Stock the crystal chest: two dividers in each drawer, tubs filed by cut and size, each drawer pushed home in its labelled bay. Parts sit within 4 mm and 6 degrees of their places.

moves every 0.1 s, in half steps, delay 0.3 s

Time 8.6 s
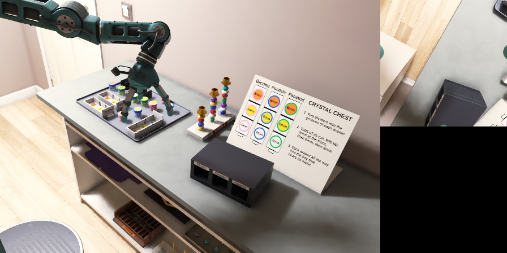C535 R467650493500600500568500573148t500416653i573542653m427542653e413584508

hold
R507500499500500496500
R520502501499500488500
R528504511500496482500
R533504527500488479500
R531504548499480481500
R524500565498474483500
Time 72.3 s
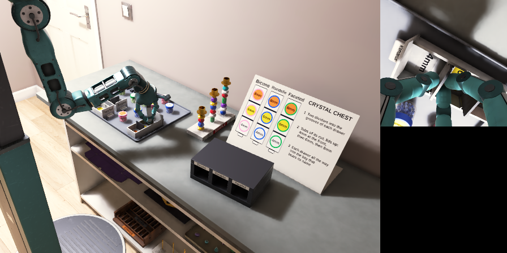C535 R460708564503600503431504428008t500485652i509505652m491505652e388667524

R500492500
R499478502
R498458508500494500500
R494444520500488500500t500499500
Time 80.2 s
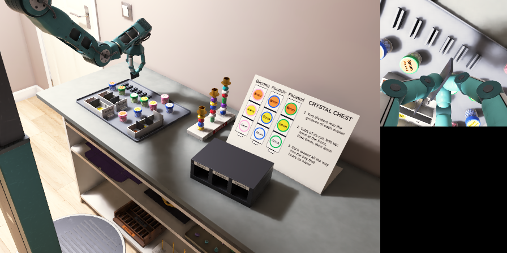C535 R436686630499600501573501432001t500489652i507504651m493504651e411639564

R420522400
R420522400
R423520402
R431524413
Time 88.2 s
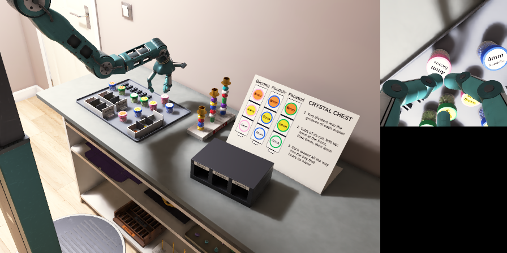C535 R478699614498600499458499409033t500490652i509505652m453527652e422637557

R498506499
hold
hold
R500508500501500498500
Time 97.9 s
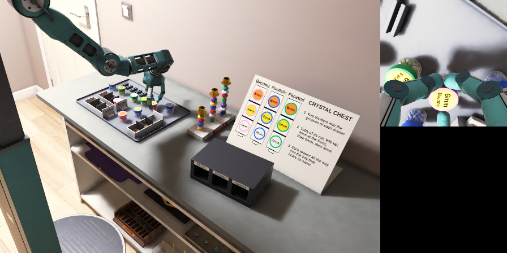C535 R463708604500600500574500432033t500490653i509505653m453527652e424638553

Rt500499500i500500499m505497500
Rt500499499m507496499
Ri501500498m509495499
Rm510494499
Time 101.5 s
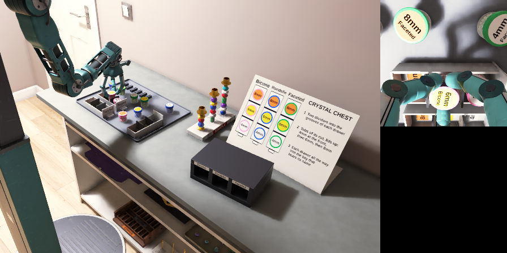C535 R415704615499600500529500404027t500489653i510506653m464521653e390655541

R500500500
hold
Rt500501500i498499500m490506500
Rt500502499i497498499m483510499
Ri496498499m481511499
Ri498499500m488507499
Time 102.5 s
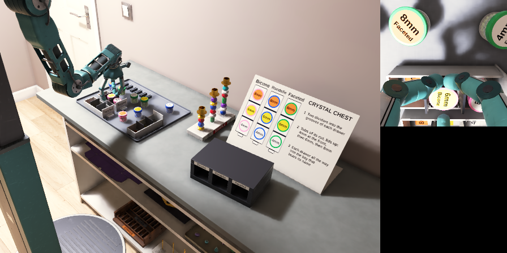C535 R416706615499600500529500404037t500491652i507504652m446531652e390655540

hold
hold
hold
hold
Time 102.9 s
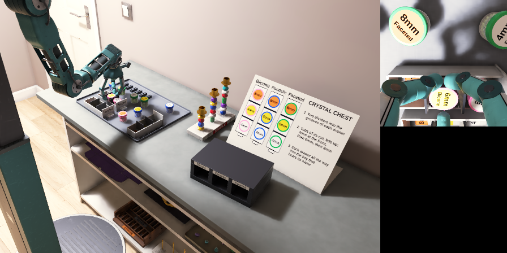C535 R416706615499600500529500404034t500490652i509505652m453527652e390655540

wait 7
R502488501
R506476501
R512462486
R521458461
R538470425
R552486396
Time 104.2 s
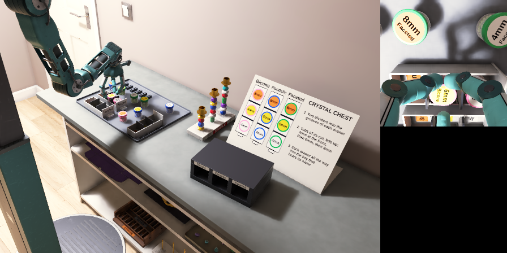C535 R416703615499600500529500404034t500490652i509505652m453527652e391655541

R558496384498500499500
R558500384
R550508400
R538514421498500499500
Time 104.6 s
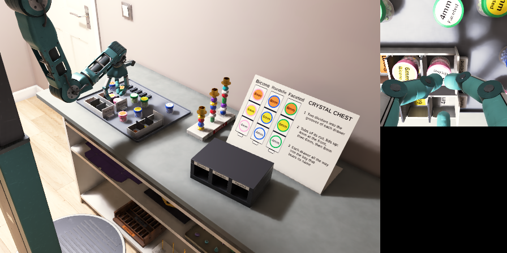C535 R426698596500600501529501404034t500490652i509505652m453527652e389657531

R522522455
R509526484
R501520498
hold
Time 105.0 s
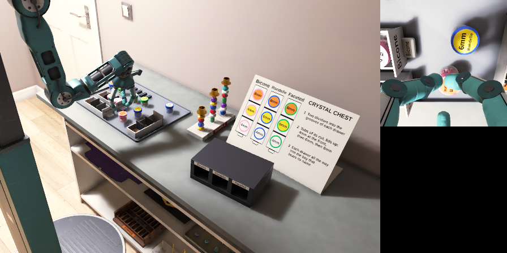C535 R434700579500600501529501404034t500490652i509505652m453527652e387657525

hold
hold
R502508501
R504516502
R502522501
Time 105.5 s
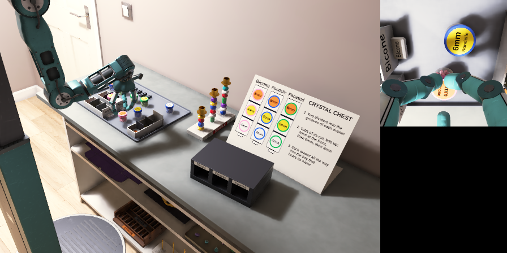C535 R434703579500600500529500404034t500490652i509505652m453527652e386657525

R500524500
R497520496
R497510496
hold
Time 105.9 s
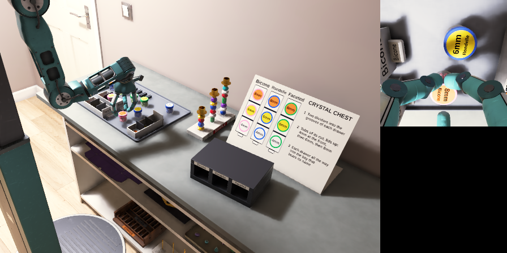C535 R435705579500600500529500404034t500490652i509505652m453527652e386657525

R498500499
hold
hold
hold
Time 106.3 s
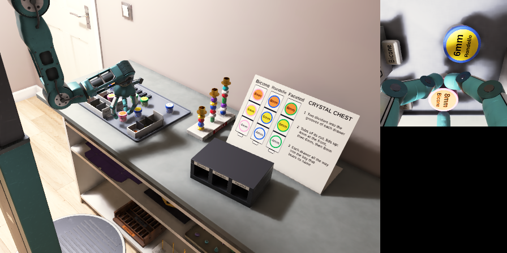C535 R435708579500600500529500404034t500490652i509505652m453527652e386657525

Rm509495500
Rm510494500
hold
hold
Rm505497500
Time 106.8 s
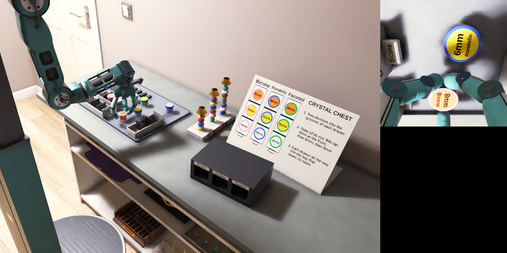C535 R434708578500600500529500404031t500490652i509505652m456525652e385657524

Rm507496500
Rt500501501i500500501m508495500
Rm509495500
Rm510494499
Rt500502500i498499499m510494498
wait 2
R500488500
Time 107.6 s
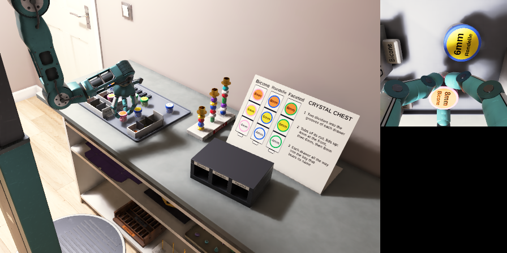C535 R434708578500600500529500404027t500490654i509505653m463521653e385657524

R500472500
R498446504
R492430514
R470438552
R445462589
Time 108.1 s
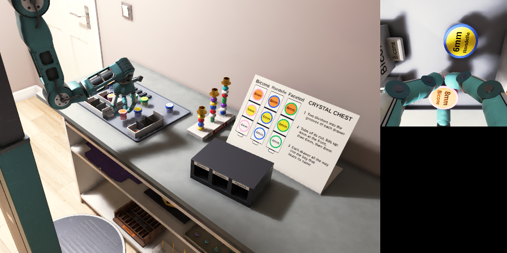C535 R434704578500600500529500404027t500490654i509505653m463521653e386657525

R432480609
R429488614
R429494614
R432500609
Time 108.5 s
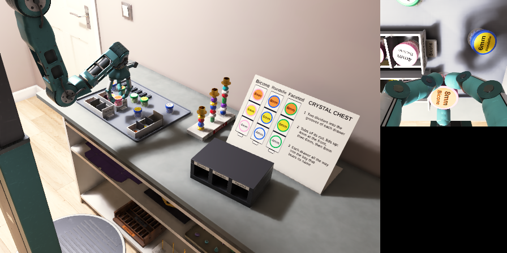C535 R427693591500600500529500404027t500490654i510505653m463521653e388657528

R441504598
R451510583
R468518551
R485522524
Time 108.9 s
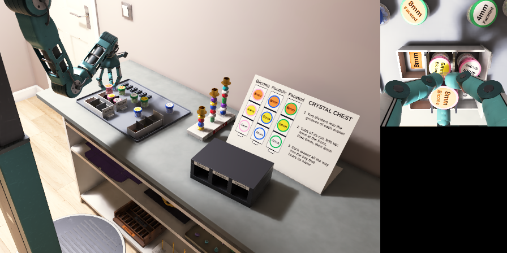C535 R412692614500600499529499404027t500490654i510505653m463521653e390655540

R497516505
hold
hold
hold
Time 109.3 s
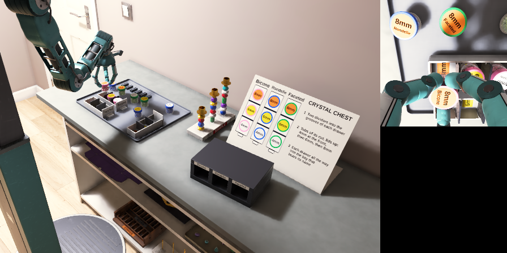C535 R406696624500600499529499404027t500490654i510505653m463521653e389653547

R500508500
R500518500
R498528499
R499534497
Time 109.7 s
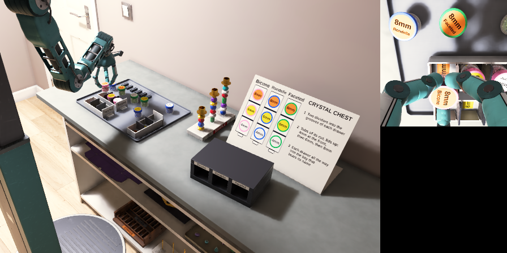C535 R406696624500600500529500404027t500490654i510505653m463521653e389653546

R499536497
R500532500
R500522500
R500514500
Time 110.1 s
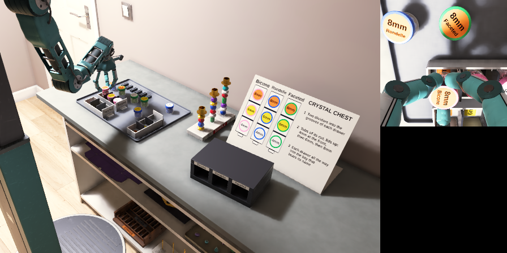C535 R406703623500600500529500404027t500490654i510505653m463521653e389654545

hold
R500502500
Rt500500498i499499499m500500499
Rt500500497i499499498m500500498
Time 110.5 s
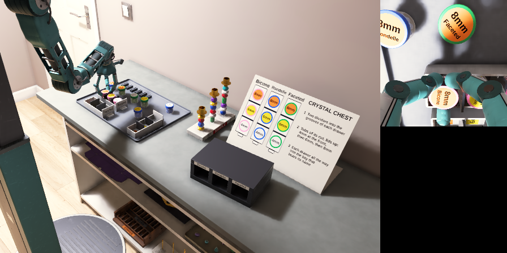C535 R406707623500600500529500404027t500490654i510505653m463521653e389654545

Rt500498498i498499498m492505499
Rt500496500i498499498m486508500
Rt500496502m482510500
Rt500500502i500500501m494503501
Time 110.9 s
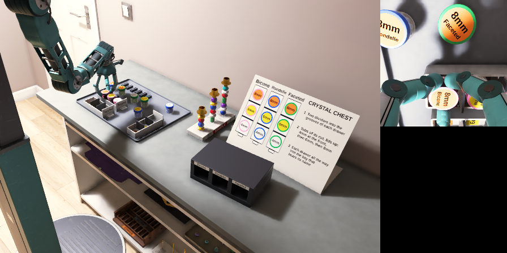C535 R406707623500600500529500404028t500489652i509505652m461522652e389654545

Rt500502501m503499500
Rt500503500i501501501m507496500
Rt500502499
Rt500502499
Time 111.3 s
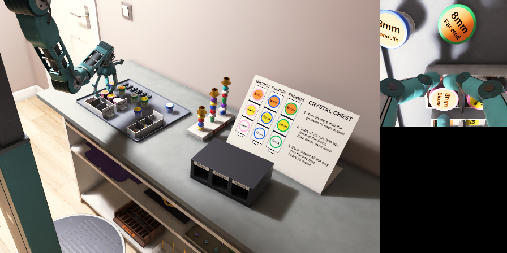C535 R406707623500600500529500404040t500486654i508505652m447530653e389654545

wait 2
R503490504
R507478504
R520462501500502500500
R536456497499508502500
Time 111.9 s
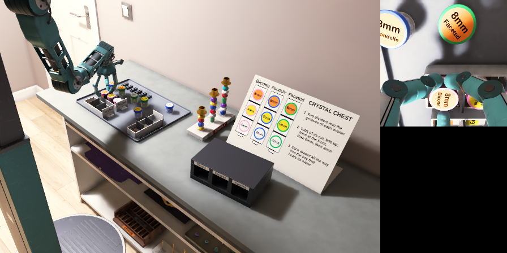C535 R406707623500600500529500404034t500490653i509505652m453527653e389654545

R570468492499514502500
R602486487500520500500
R619496482500524500500
R618500484500526500500
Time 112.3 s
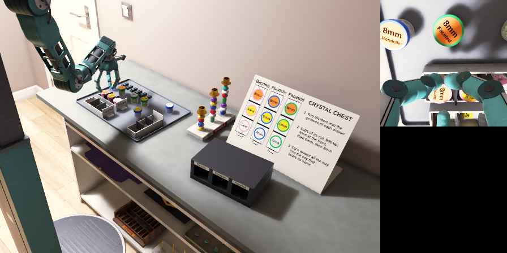C535 R410700624500600500527500404034t500490652i509505652m453527653e390653546

R598506487498520499500
R574514490498514499500
R540522494500508500500
R514524499501504498500
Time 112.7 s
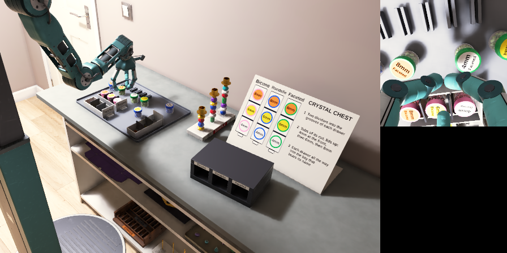C535 R433698621499600500511500401034t500490652i509505652m453527653e399651549

R501516498
R498506499
hold
hold
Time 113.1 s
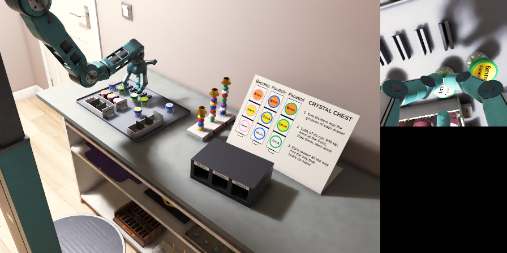C535 R443702619499600500504500400034t500490652i509505652m453527653e403649550

R502506501
R502514501
R502522501501500498500
R498524499
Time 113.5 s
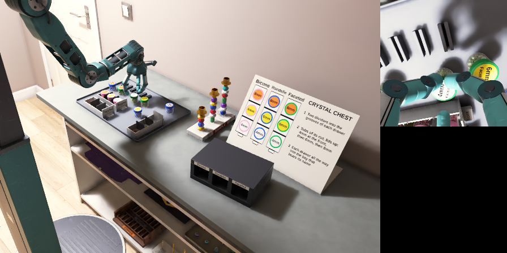C535 R443703619499600500504500400034t500490652i509505652m453527653e403649550

R495518497
R495508497
hold
R500500500
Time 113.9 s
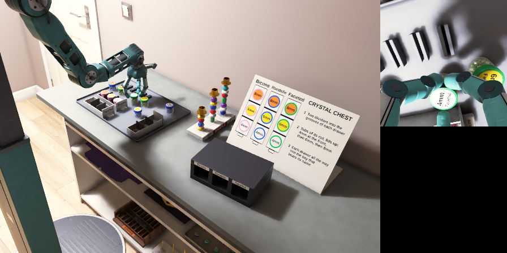C535 R443707619500600500504500400034t500490652i509505652m453527653e402649549

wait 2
Rm510494499
hold
Rm508495500
hold
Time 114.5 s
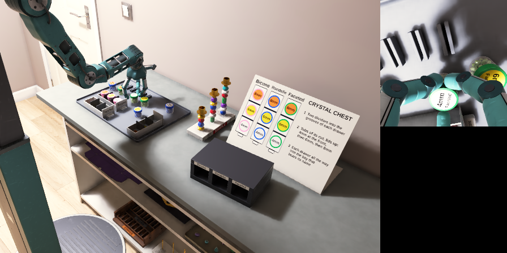C535 R442708619500600500504500400033t500490652i509505652m453527653e402650549

Rm505497500
Ri500500501m507496500
Ri499500501m508495499
Rt500501500m509495499
Ri498499500m509495498
Rt500502500i498499499m510494498
Rt500503499i497498498m510494497
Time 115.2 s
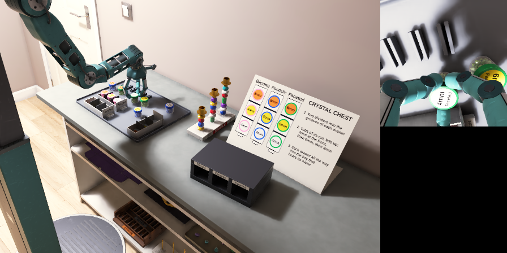C535 R442708619500600500504500400027t500489653i509505653m463522653e402650549

Rt500503498i497498496
R500500500
R500490500
R500478500
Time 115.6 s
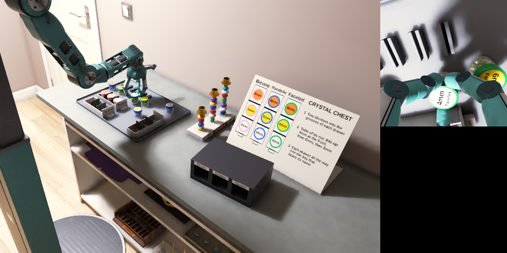C535 R442708619500600500504500400026t500489653i509505653m463521653e402650549

R498458499
R494440494
R472440476500490500500
R447450451497480501500
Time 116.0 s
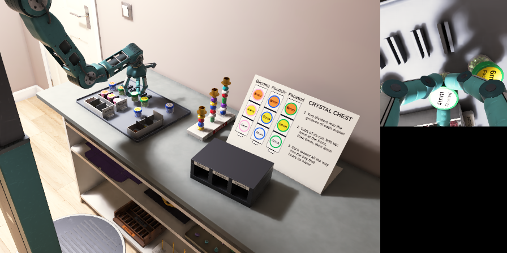C535 R442705619500600500504500400026t500490652i509505651m463521652e402650549

R425468432497474501500
R414480424499472502500
R413490421499472502500
R417496426499472502500
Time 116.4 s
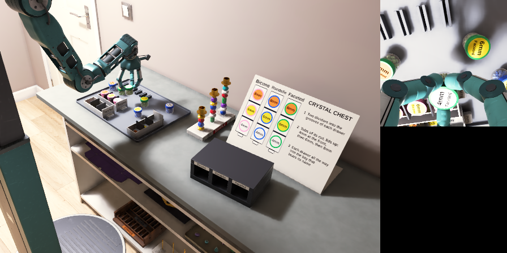C535 R435693612501600500513500401026t500490652i509505651m463521652e399652545

R429504437497474501500
R444510452497480501500
R466516470499488502500
R484520487
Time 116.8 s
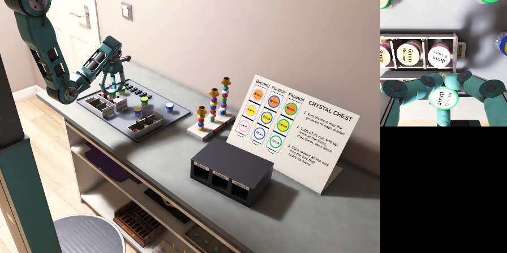C535 R416691595501600500534500406026t500490652i509505651m463521652e386657529

hold
R500506500
hold
hold
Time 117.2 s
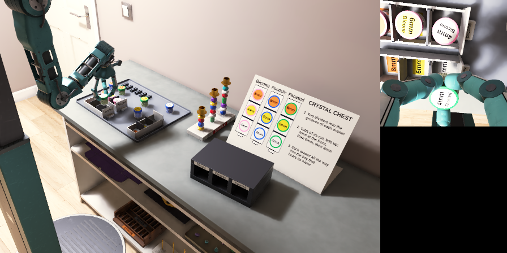C535 R412694591500600500539500408026t500490652i509505651m463521652e382658524

R500508500
R500518500
R500530500500498500500
R500538500
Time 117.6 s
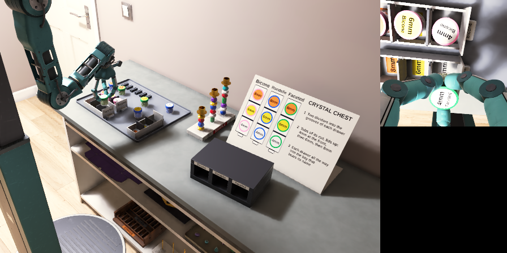C535 R412695591500600500539500408026t500490652i509505651m463521652e382658524

R501540498
R501536498
R500526500
R500516500
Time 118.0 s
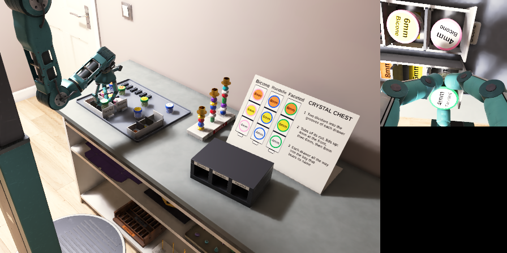C535 R412701591500600500540500408026t500490652i509505651m463521652e382658523

hold
R500502500
hold
hold
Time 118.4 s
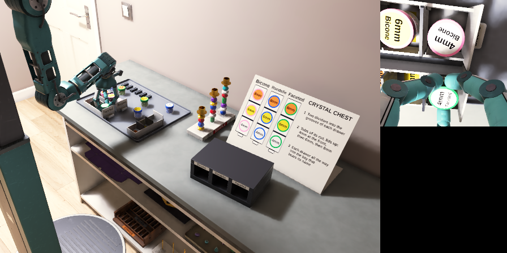C535 R412706591500600500540500408026t500490652i509505651m463521652e381658522

Rt500500501i499500502m487507500
Ri498499502m482510500
Ri497498502m481511500
Ri499499500m492505499
Rt500500499i500500499m503498499
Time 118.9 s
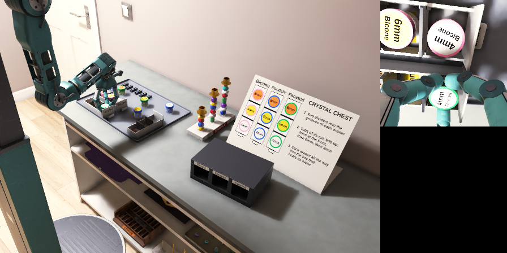C535 R412706591500600500540500408027t500490652i509505652m462522652e381658522

Ri501501499m508495500
hold
hold
hold
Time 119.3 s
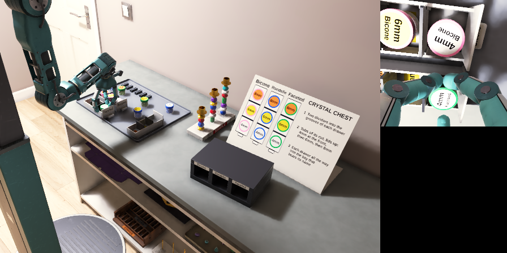C535 R412706591500600500540500408037t500490653i508504653m447531652e381658522

R501490503
R506478506
R513464509500496500500
R525456516500492500500
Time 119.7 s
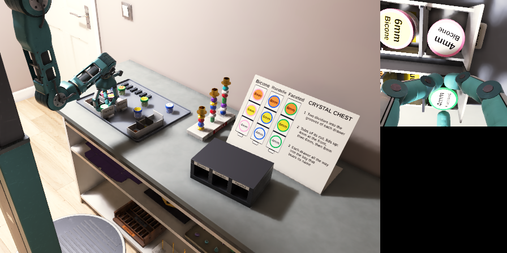C535 R412706591500600500540500408033t500490652i509505653m453527653e381658522

R556468530500484500500
R586486547498476499500
R602498555498470499500
R606498557500468500500
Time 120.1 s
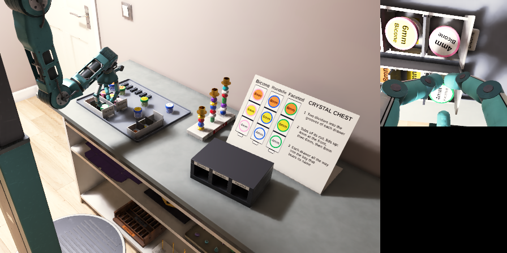C535 R416699594500600500543500410033t500490652i509505653m453527653e386657529

R604496556500470500500
R597498552500472500500
R579506543500476500500
R558516531500482500500
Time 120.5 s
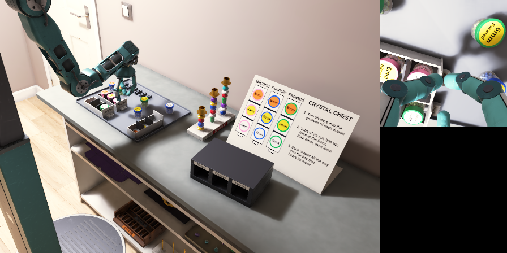C535 R437698605500600500562500421033t500490652i509505653m453527653e405650546

R530522516501490498500
R511522506
R500514500
R498504499
